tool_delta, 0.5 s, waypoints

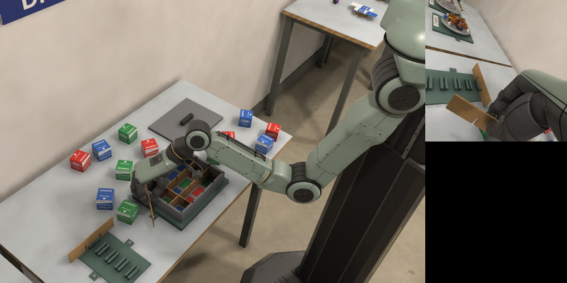R -98 1061 860, -8 100 -4, -98 -8 -20, 0, tips 19 45 148, 30 61 150, 8 63 149, -14 52 68. Base. Camera 1189, 6 69 73, 100 -9 0

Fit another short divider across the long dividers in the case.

R419415493502508433500t502514495i498493497m499495498r500500500
